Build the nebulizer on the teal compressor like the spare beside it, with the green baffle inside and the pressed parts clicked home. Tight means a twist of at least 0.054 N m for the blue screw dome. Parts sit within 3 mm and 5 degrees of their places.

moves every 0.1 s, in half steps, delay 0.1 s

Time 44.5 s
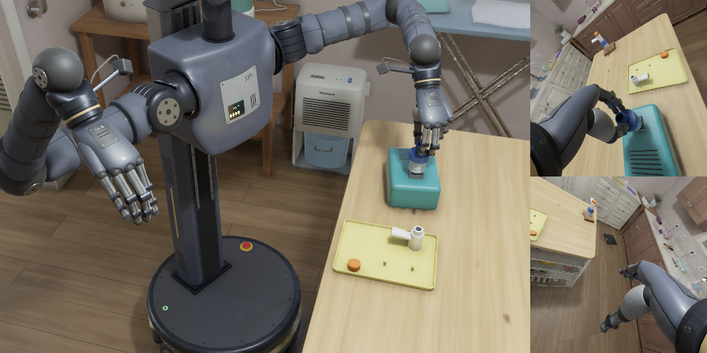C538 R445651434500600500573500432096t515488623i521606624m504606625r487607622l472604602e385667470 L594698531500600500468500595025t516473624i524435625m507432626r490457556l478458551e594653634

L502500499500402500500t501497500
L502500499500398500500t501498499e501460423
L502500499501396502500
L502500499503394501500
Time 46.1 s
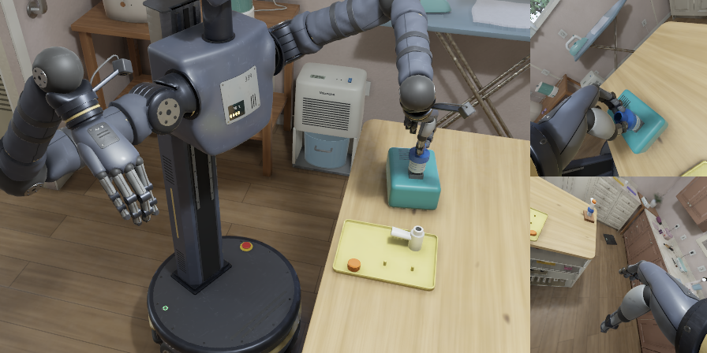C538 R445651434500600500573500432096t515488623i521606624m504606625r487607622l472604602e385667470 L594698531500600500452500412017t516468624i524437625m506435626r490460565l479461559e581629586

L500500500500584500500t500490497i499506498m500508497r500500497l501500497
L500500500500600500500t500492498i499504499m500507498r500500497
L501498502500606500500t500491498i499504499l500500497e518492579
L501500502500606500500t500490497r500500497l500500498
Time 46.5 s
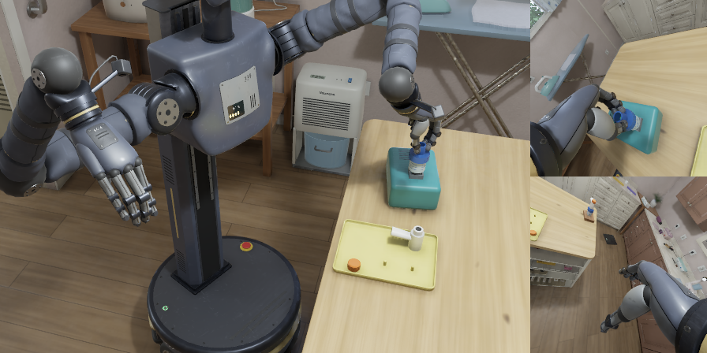C538 R445651434500600500573500432096t515488623i521606624m504606625r487607622l472604602e385667470 L594698531500600500409500459015t516468624i523439625m506436625r490460561l479461556e584627599

L500500500500604500500l500500498
L501500502500604500500t500488496i500503499r500499497l500499498e523528602
L503500501498604501500
L503500501498602501500e515544597
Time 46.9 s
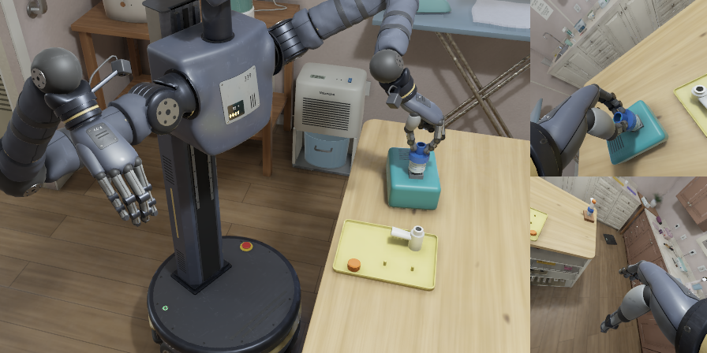C538 R445651434500600500573500432096t515488623i521606624m504606625r487607622l472604602e385667470 L593698531500600501406500535015t516468624i523440625m506437626r490460558l479460553e589632620

L504500500500600500500
L504500500500594500500t499488497r500499499l500499499
L506500498498586501500
L506500498498582501500
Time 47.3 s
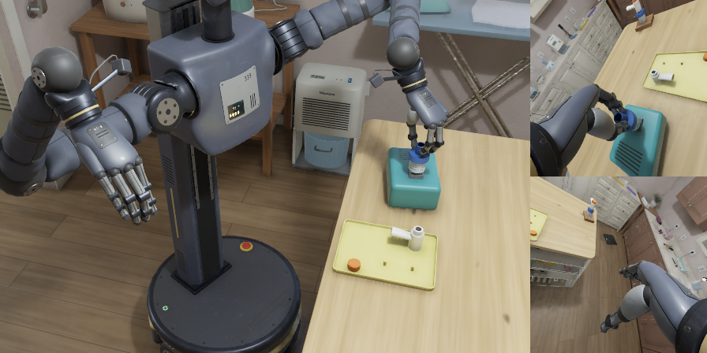C538 R445651434500600500573500432096t515488623i521606624m504606625r487607622l472604602e385667470 L593698532500600501453499588015t516469624i523440625m506438625r490459557l479460552e591642634

L505500497498582501500t498488496r499499499l500499499
L505500497498582501500i500502499m500504498e520564494
L505500497499586503500r499499499e526580474
L505500497501594502500t496488496r500499499e525572453
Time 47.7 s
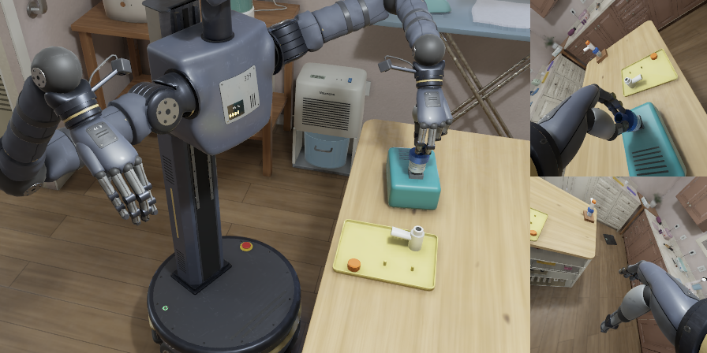C538 R445651434500600500573500432096t515488623i521606624m504606625r487607622l472604602e385667470 L593698532501600500512500599015t518469624i524440625m506439625r490458556l478458551e595655633

L504500495501602502500t494488496
L501500494500606504500i499504499
L500500496500602504500t492489497i499506499m501502499e507506412
L500500496499582503500
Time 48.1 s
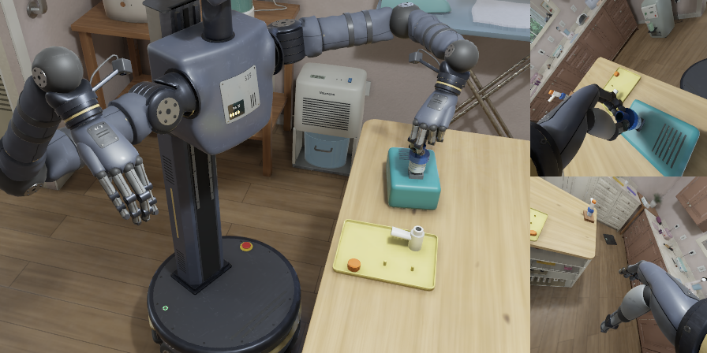C538 R445651434500600500573500432096t515488623i521606624m504606625r487607622l472604602e385667470 L594698532501600500576499565015t520468624i524437625m506439625r490457556l478458551e598661618

L500500496501556502500
L498500497502530503500
L496500498
hold
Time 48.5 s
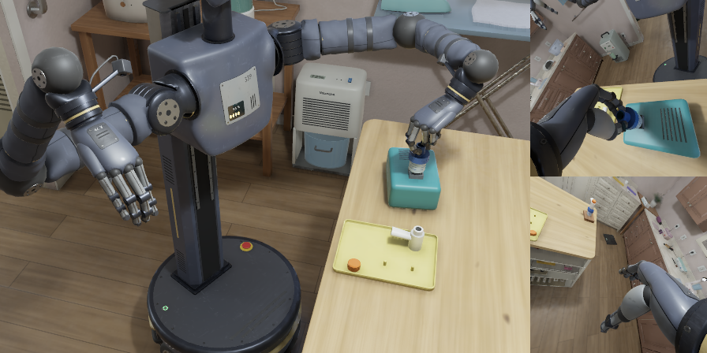C538 R445651434500600500573500432096t515488623i521606624m504606625r487607622l472604602e385667470 L594698531500600499594500535014t513467624i524437626m507440624r490457556l478458551e598662611

Lt499491497m500500501
Lt500494498i499505498m500500501
L497500499502502499500t500498500i500501500m500500499
L497500499502504499500t500501500i500498500m500499499
